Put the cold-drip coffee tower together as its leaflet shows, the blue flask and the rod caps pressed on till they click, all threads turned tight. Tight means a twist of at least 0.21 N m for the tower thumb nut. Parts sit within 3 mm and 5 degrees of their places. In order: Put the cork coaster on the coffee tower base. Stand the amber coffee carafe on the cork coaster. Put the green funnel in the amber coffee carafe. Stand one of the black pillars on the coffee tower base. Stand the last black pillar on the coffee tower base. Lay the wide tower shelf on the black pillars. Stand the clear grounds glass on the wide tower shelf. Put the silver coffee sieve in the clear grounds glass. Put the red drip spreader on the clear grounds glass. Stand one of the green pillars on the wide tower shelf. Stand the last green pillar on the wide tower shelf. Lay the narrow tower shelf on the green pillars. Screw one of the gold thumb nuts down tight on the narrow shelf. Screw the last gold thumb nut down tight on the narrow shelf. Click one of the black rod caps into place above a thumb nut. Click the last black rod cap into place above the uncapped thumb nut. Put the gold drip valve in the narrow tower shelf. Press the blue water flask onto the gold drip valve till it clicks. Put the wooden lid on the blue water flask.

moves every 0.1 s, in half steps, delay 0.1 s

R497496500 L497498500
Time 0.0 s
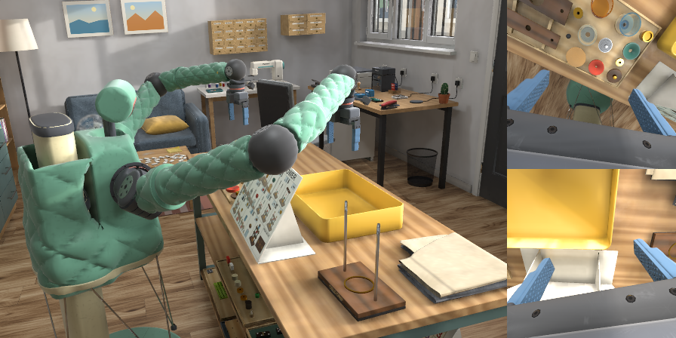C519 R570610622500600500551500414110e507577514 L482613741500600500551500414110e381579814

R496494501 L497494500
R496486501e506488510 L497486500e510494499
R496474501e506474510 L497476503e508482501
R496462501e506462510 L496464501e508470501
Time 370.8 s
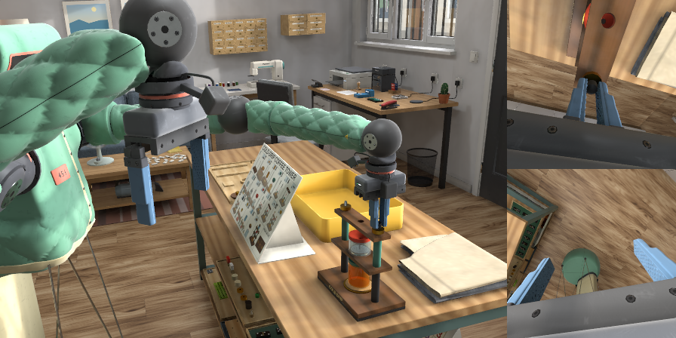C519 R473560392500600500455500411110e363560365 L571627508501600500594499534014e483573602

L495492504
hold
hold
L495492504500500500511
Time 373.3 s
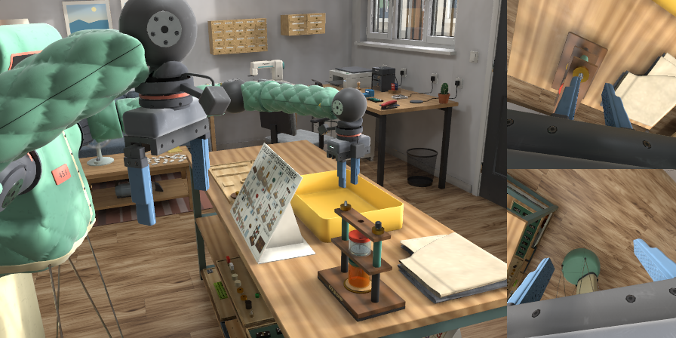C519 R473559392500600500455500411110e363560365 L559616556501600500585500553031e478568658

L473508610500480500500e474506580
L471510608501480502500
L471510608501480502500
L473508607500480500500
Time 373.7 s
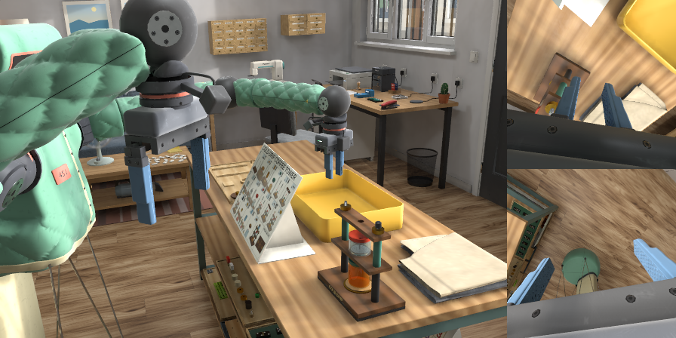C519 R473559393500600500455500411110e363560365 L554618579501600501576499565031e470568679

L473508607498480501500
L473508607498480501500
L473510610500478500500
L471510605500480500500e457508563
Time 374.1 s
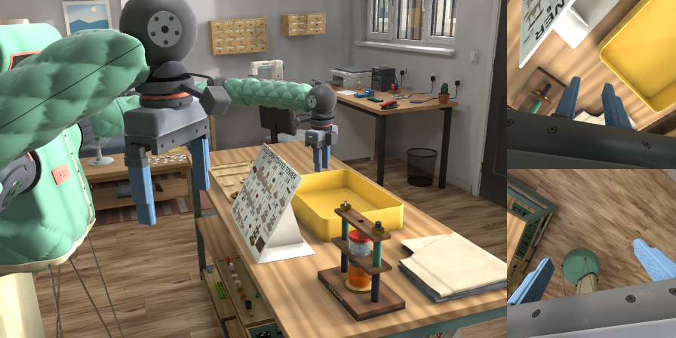C519 R473559392500600500455500411110e363560365 L548621602501600500565500576031e460571697

L473510610501480502500e452508564
L473508607501480502500e453512559
L471510605500480500500e453508553
L473512610500478500500
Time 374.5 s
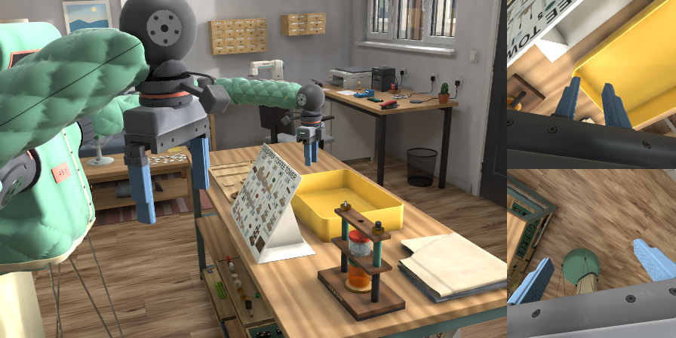C519 R473559392500600500455500411110e363561365 L542623625501600500553499585031e447572713

L473508607500480500500
L473508607500480500500
L471510605498480501500
L473510607500480500500
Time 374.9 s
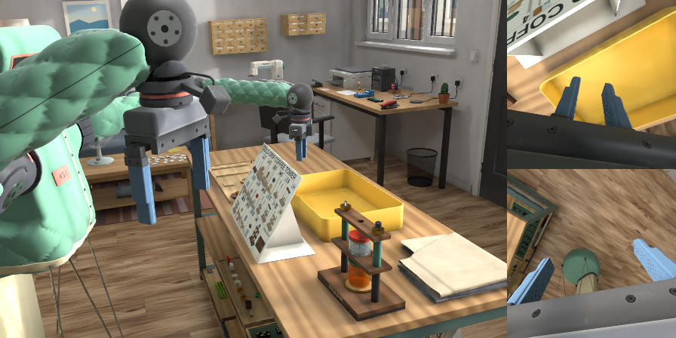C519 R473559393500600500455500411110e363561365 L537626648501600500539500592031e433575726

L474510606501480502500e449504538
L473510610501480502500
L473508607500480500500
L473512607500480500500
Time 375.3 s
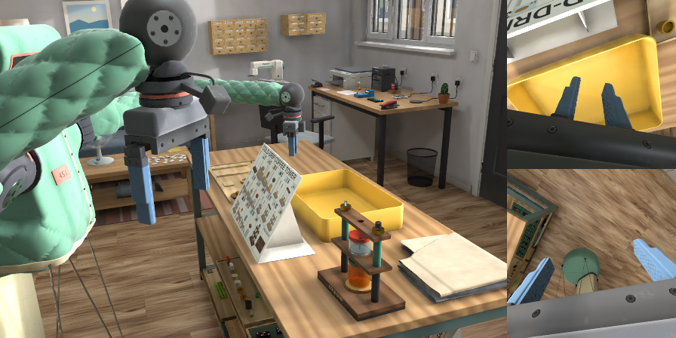C519 R473559392500600500455500411110e363561365 L531628671500600500525500597031e419576735

L473516604500480500500
L471524605500480500500e455508525
L473530604500480500500
L473534604500480500500
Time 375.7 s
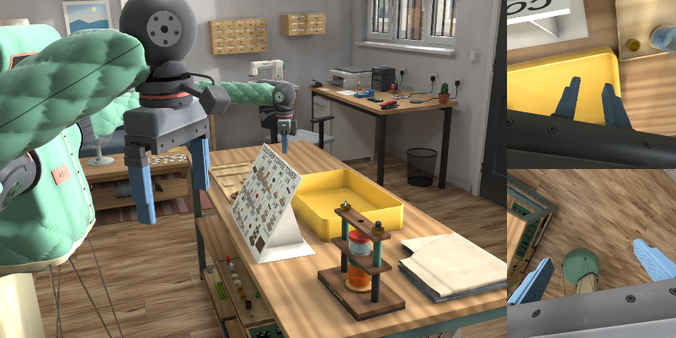C519 R473559393500600500455500411110e363560365 L526633693500600500510500600031e407578742

L473538601500480500500
L476538599502482499500
L476536602502482499500
L473536599500482500500
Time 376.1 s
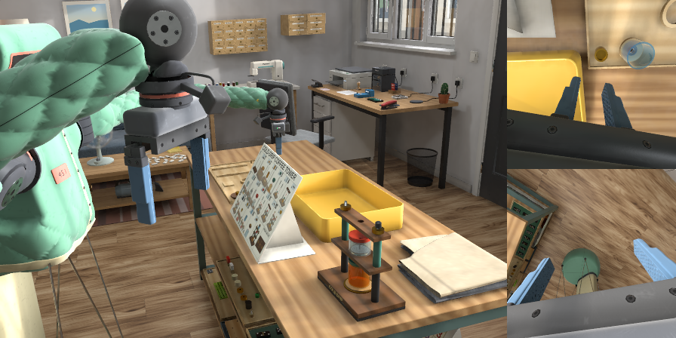C519 R473559393500600500455500411110e363560365 L521642715500600500495500600031e396581746

L472536600500480500500e475504511
L473536599500480500500
L475536600502482499500
L475536597502484499500
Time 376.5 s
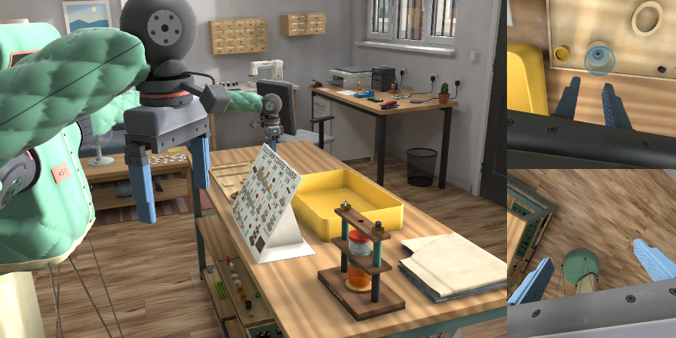C519 R473559393500600500455500411110e363560365 L515650737500600500481500598031e389583749

L475536597500488500500
L474540596500492500500
L477548590
L477556588
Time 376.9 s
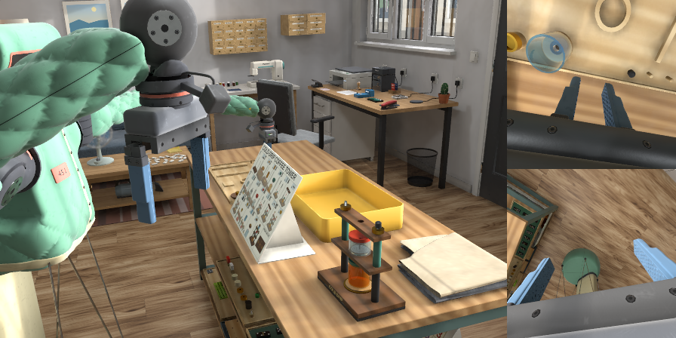C519 R473559393500600500455500411110e363560365 L510659758500600499473501596031e385585750

L480550572
L482542560
L487530543
L491518526
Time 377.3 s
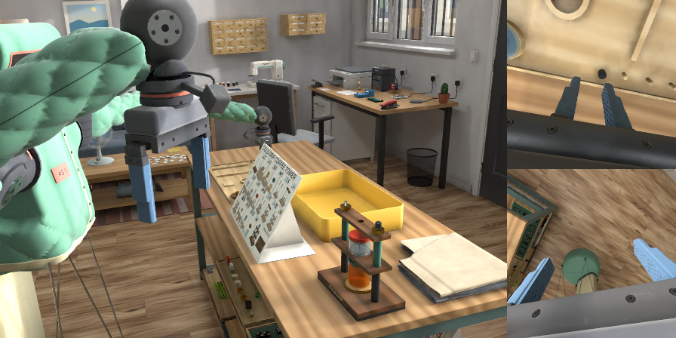C519 R473559393500600500455500411110e363560365 L506671773500600499473501596031e385587750

L495506512
hold
hold
hold
L499496498
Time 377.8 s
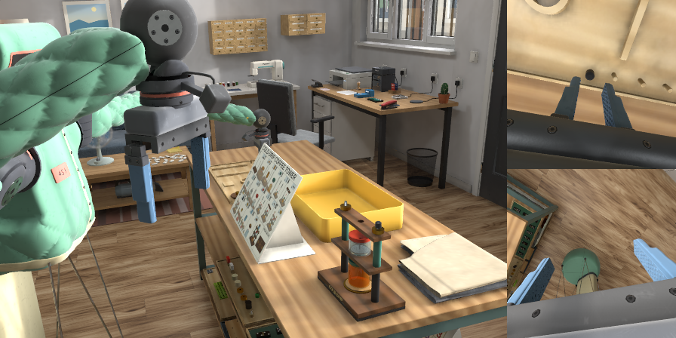C519 R473559393500600500455500411110e363560365 L506672776500600500473500596031e385587750

L500496497
L502496493
hold
hold
hold
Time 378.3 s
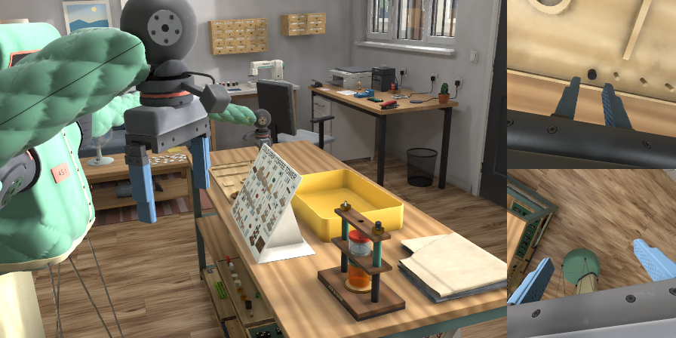C519 R473559393500600500455500411110e363560365 L506673775500600500473500596031e385587750

L497516497e520500496
L497534497
L499538498
L497536500
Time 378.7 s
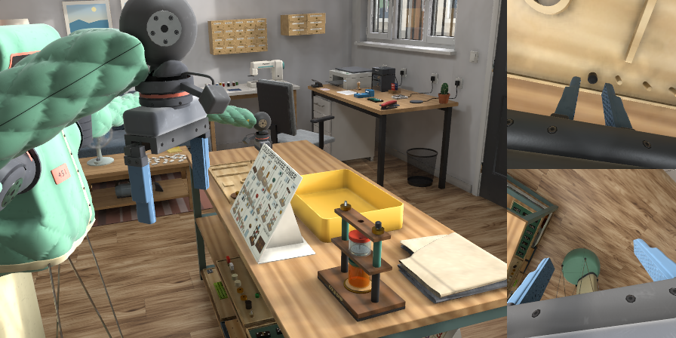C519 R473559393500600500455500411110e363560365 L506678775500600500473500596031e387588749

L497528500
L497516500
hold
hold
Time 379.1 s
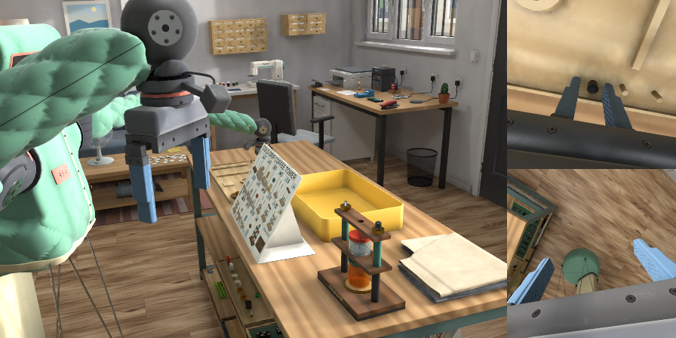C519 R473559393500600500455500411110e363560365 L506684775500600500473500596031e388589749

L499496498500500500469
hold
hold
hold
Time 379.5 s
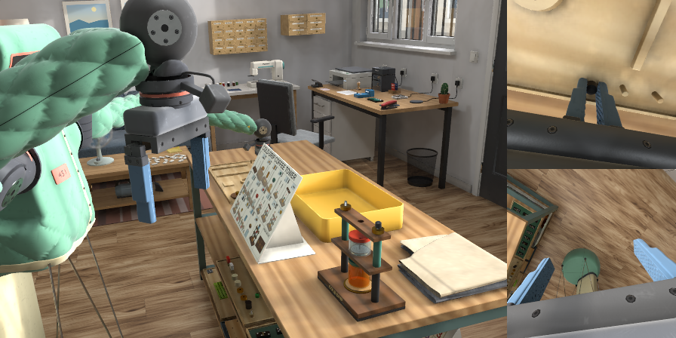C519 R473559393500600500455500411110e363560365 L506684775500600500473500596014e388589749

L497494500
L497482500
L499468498
L499466498
L499472498
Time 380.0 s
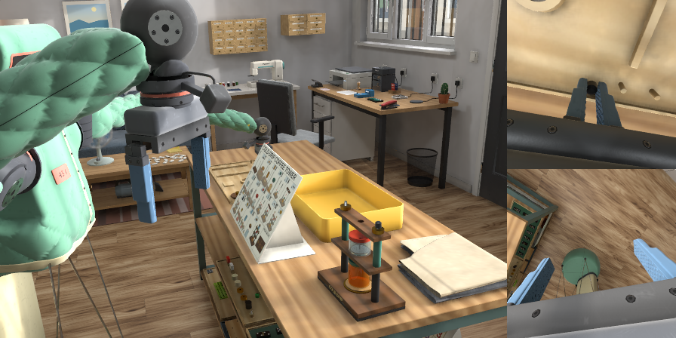C519 R473559393500600500455500411110e363560365 L506680775500600500473500596014e387588749

L497482500
hold
hold
hold
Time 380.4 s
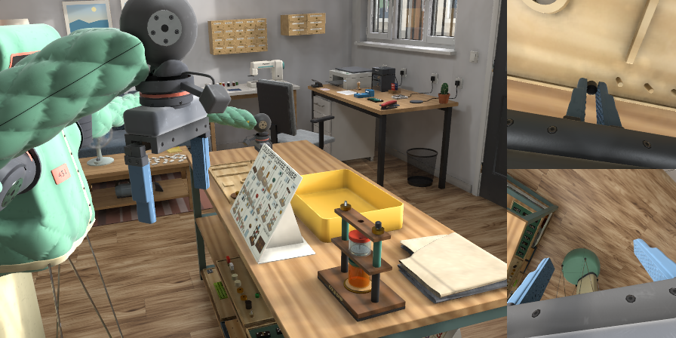C519 R473559393500600500455500411110e363560365 L506677775500600500473500596014e387588749

L503474485
L506450466
L509434443
L513432423500502500500
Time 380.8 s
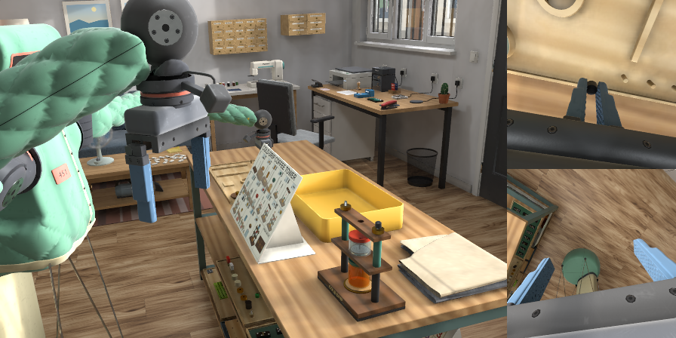C519 R473559393500600500455500411110e363560365 L508669769500600500473500596014e385586750

L519432411500508500500
L520434407500514500500
L521438404500518500500e529486494
L519444405498520501500e532486491
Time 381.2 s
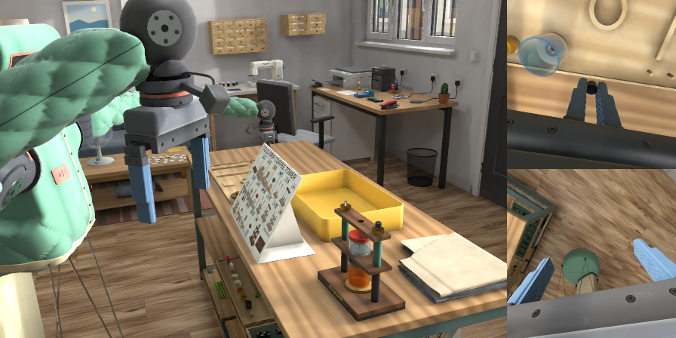C519 R473559393500600500455500411110e363560365 L512656749500600501482499598014e386584750

L521444404498522501500e536488490
L519446402500522500500
L521446404500522500500
L519446402498522501500
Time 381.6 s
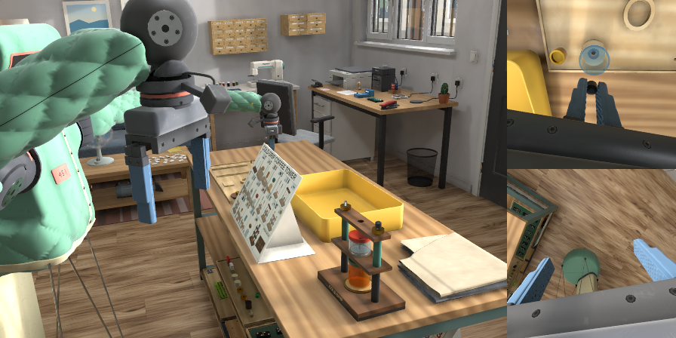C519 R473559393500600500455500411110e363560365 L517644728500600501498499600014e392581748

L519448402498522501500
L521446404500522500500
L519450405500520500500e554484478
L520452399499522498500e562482474
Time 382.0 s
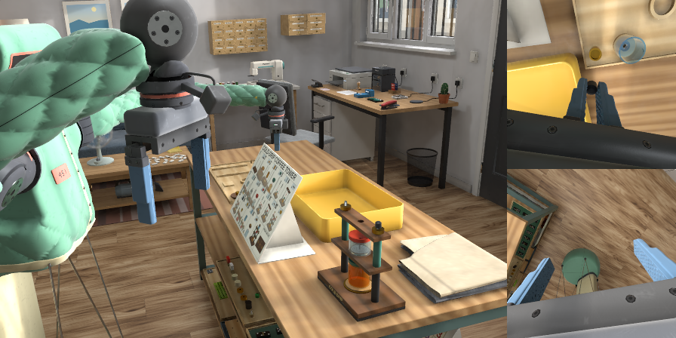C519 R473559393500600500455500411110e363560365 L522634707500600501514499599014e401579745

L520464399500522500500e560486472
L522474393498524501500
L524484396498524501500
L523486397500524500500
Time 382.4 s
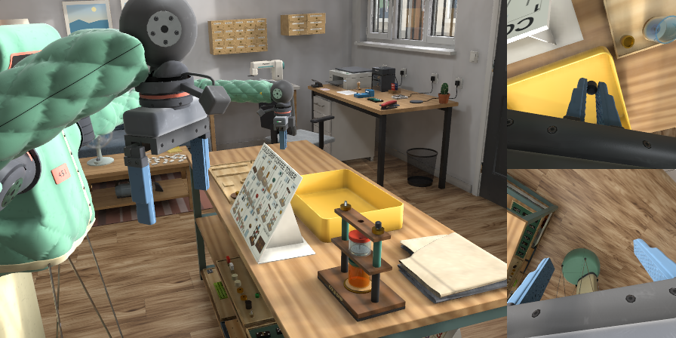C519 R473559392500600500455500411110e363560365 L527628684500600500531500595014e413576739

L522486393499524498500
L522484393499524498500e572490455
L522484393499524498500e575486449
L522482393500524500500
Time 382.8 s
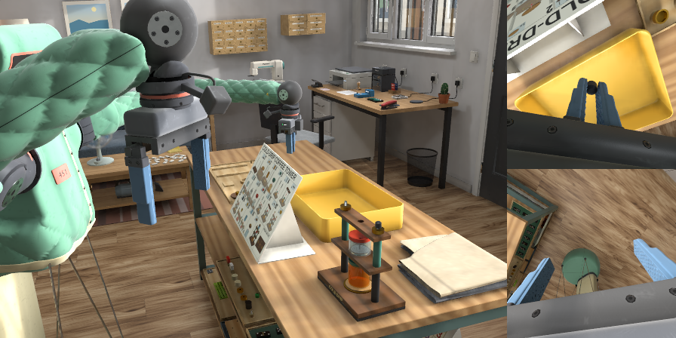C519 R473559392500600500455500411110e363560365 L532625661500600500548500588014e426574731

L522484393500524500500
L523484397497524500500
L523484394497524500500
L521486395500524500500e575488428
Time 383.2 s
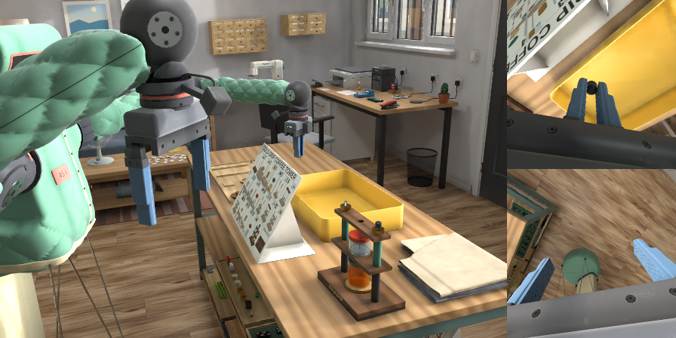C519 R473559392500600500455500411110e363560365 L538622637500600500563500578014e440573719

L521486395500524500500
L522482393499524498500
L523484394499524498500
L521486398499524498500
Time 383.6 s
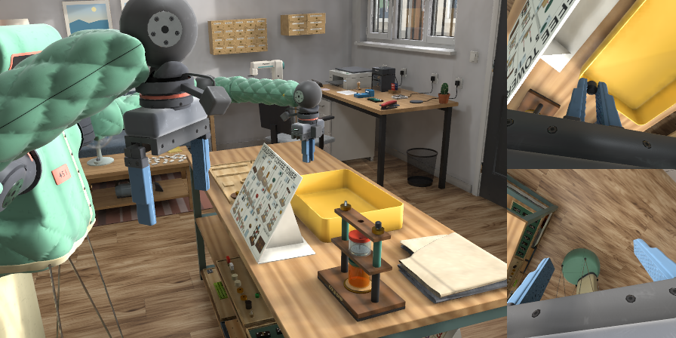C519 R473559392500600500455500411110e363560365 L543620614500600500576500565014e454570705

L523484397500524500500
L521484395500524500500e561492409
L522486393499524498500e561488401
L522488393499524498500e556496400
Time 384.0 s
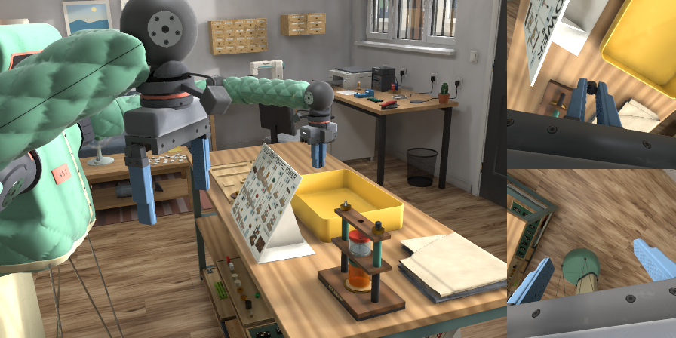C519 R473559392500600500455500411110e363560365 L548617590499600500587500550014e466568687

L521494395499522498500
L522498393499522498500
L523504397500516500500
L521504398500510500500
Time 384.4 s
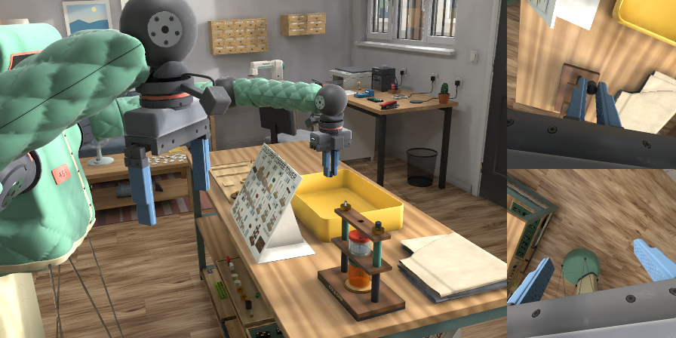C519 R473559392500600500455500411110e363560365 L554617567499600500593501536014e475568667

L519504402
L517506418
L511510438
L506512461
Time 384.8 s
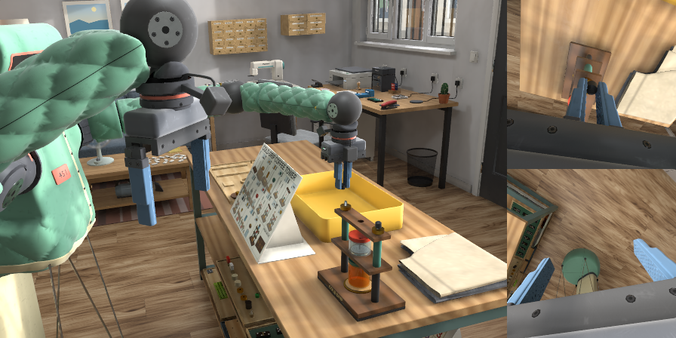C519 R473560392500600500455500411110e363560365 L558619549499600500594501534014e480569650

L502512480
L501512489
L500506497
hold
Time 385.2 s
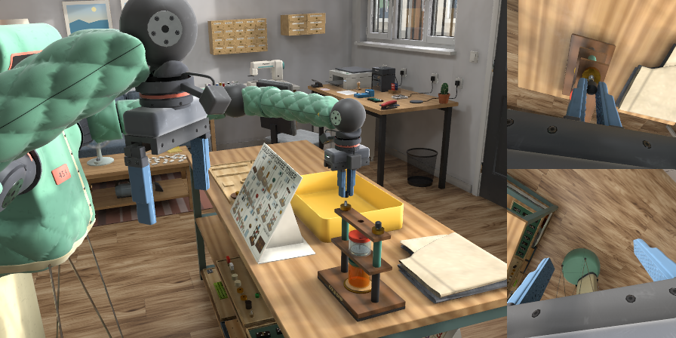C519 R473559393500600500455500411110e363560365 L559622545499600500594501534014e481571647

hold
hold
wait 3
L495496507
hold
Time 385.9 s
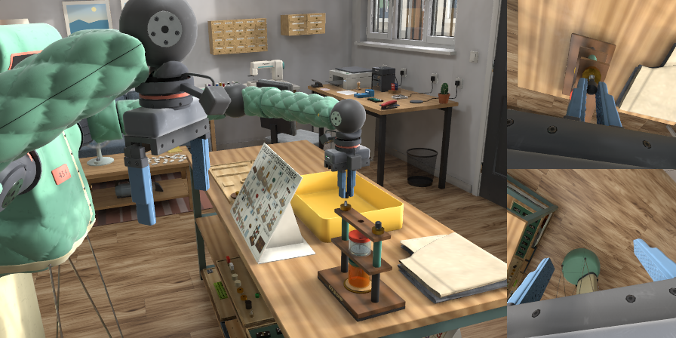C519 R473559392500600500455500411110e363560365 L558622545499600500594501534014e481570647

hold
hold
L498504501
L498510501
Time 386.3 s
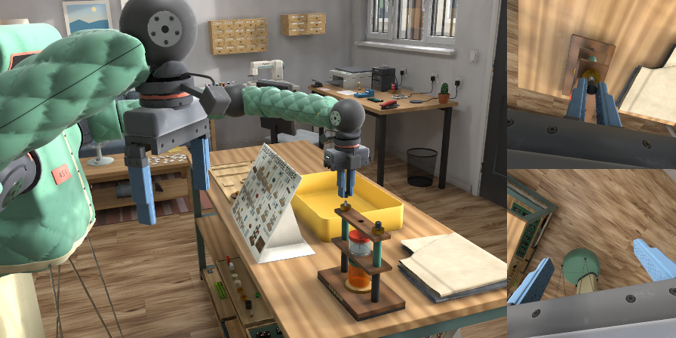C519 R473559392500600500455500411110e363560365 L558622546500600500594500534014e481571647

L497512503
L497512503
L497512503
L497510503
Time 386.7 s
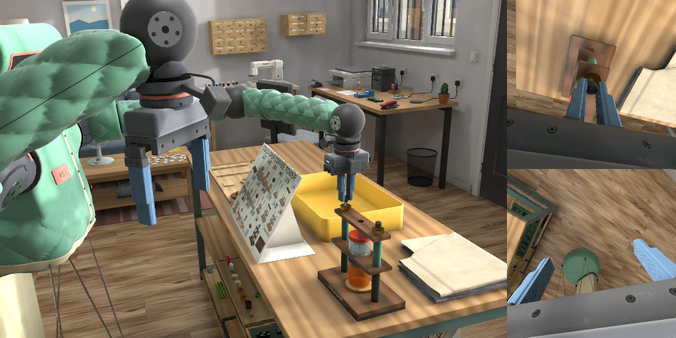C519 R473559392500600500455500411110e363560365 L558626545500600500594500534014e481572647

hold
hold
hold
L497502503
L497508503
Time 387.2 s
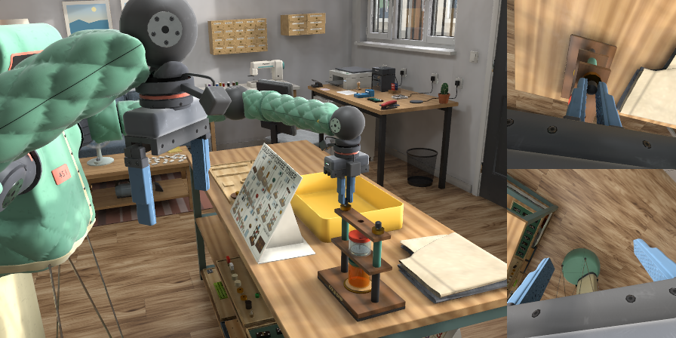C519 R473559392500600500455500411110e363560365 L558627545500600500594500534014e481573648

L498510504
L498514504
L498514504
hold
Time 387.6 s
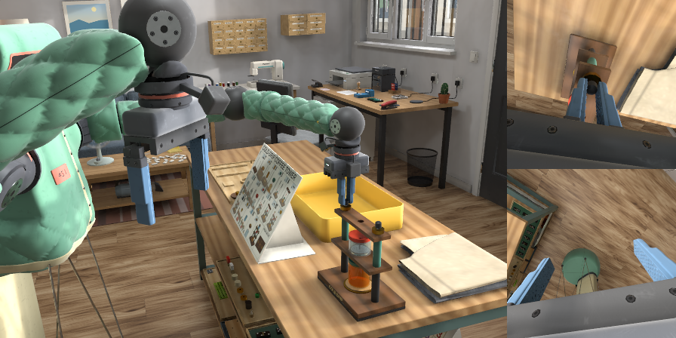C519 R473559392500600500455500411110e363560365 L558627545500600500594500534014e481573647

L498508504
L497500505
L497496505
L497494505
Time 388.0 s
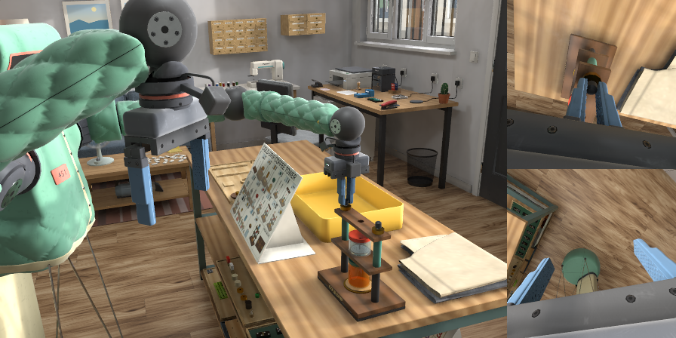C519 R473560392500600500455500411110e363560365 L558627545499600500594501534014e481573647

L497492505
hold
hold
hold
L498492504502500499511
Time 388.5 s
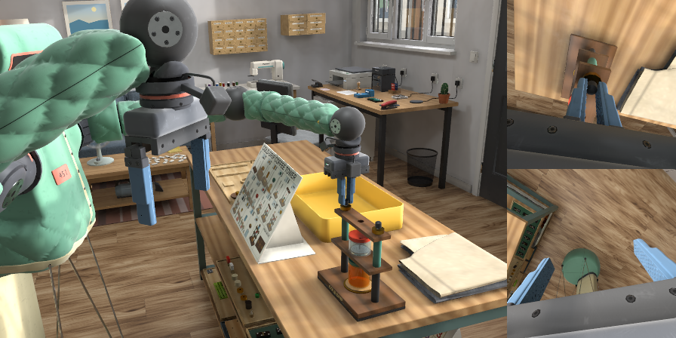C519 R473559392500600500455500411110e363560365 L558627545500600500594501534014e481573648

hold
hold
hold
hold
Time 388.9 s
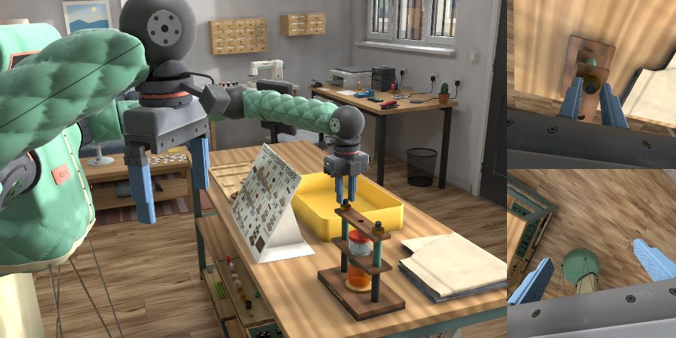C519 R473559393500600500455500411110e363560365 L558626546500600500594500534025e481573648

hold
hold
hold
hold
L495472507
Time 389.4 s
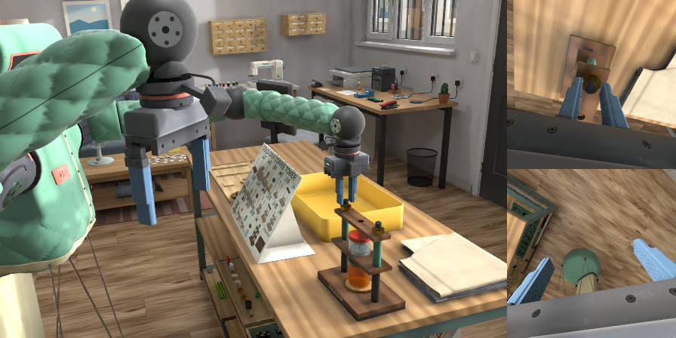C519 R473559392500600500455500411110e363560365 L558627546500600500594500534025e481573647

L493448514
L486440546
L478452579500500500524e486478551
L476460602
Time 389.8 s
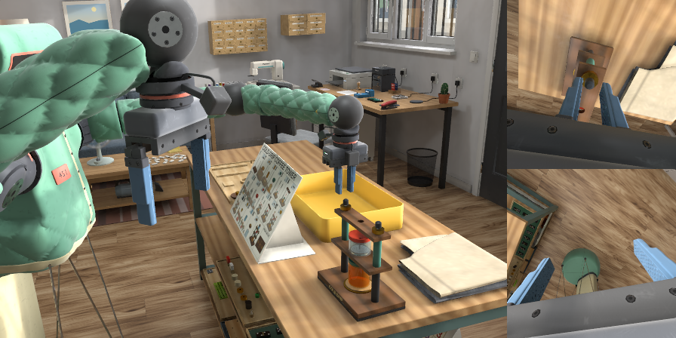C519 R473560392500600500455500411110e363560365 L557617552500600500594500534025e479567657

L476468604
L474470606
L475474603
L475482603
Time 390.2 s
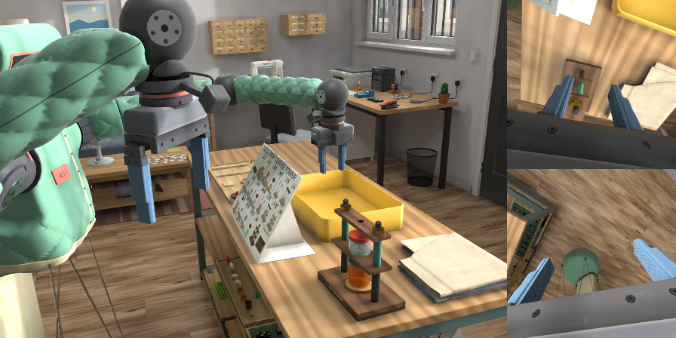C519 R473559393500600500455500411110e363560365 L552611574501600500594499534049e471565676

L473488607
L473494607
L475496610
L474496609e458506565
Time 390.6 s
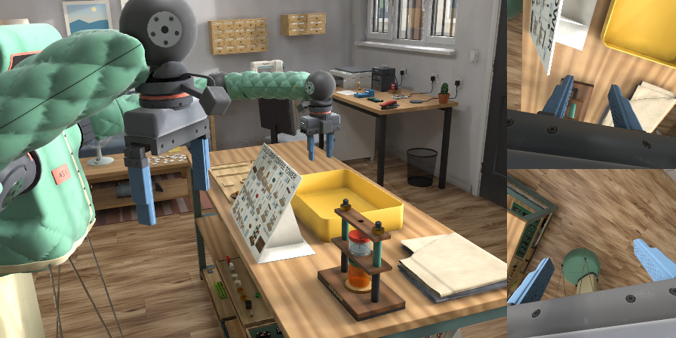C519 R473559392500600500455500411110e363560365 L546609597501600500594499534049e461566694

L473496604e457502560
L473496607
L473498607
L474498609
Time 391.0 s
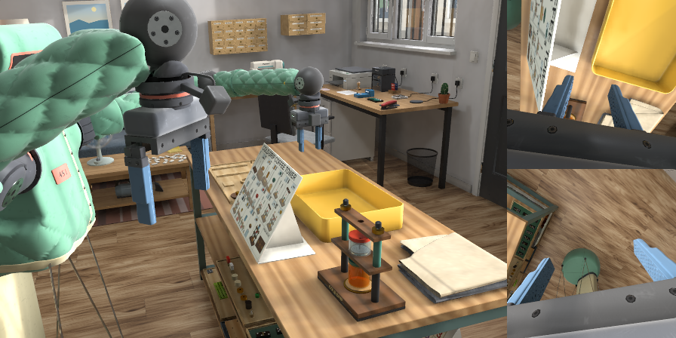C519 R473559392500600500455500411110e363560365 L541609620500600500594500534049e449567710

L473498610
L474498606
L474498606e449506546
L473498607e450504543
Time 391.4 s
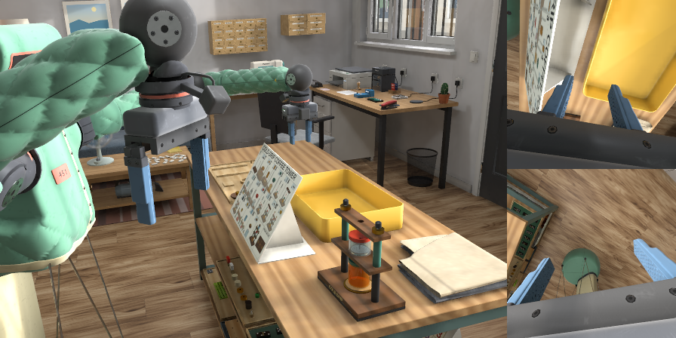C519 R473559393500600500455500411110e363560365 L536609643500600500594500534049e435569723

L474496609e448506541
L474498609e449508538
L474498609
L474500609
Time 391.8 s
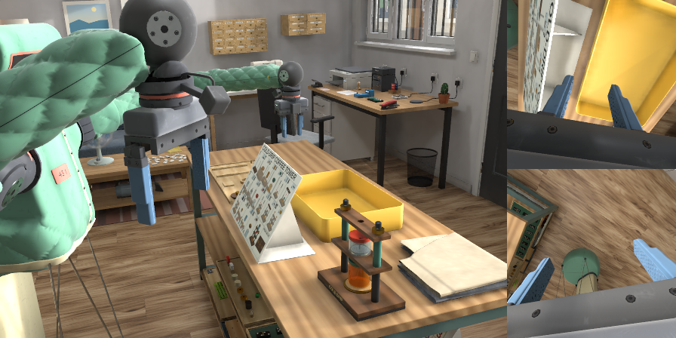C519 R473559392500600500455500411110e363560365 L530609666500600500594500534049e422570733

L473506607
L476524599
L477544588
L482568568e467520517
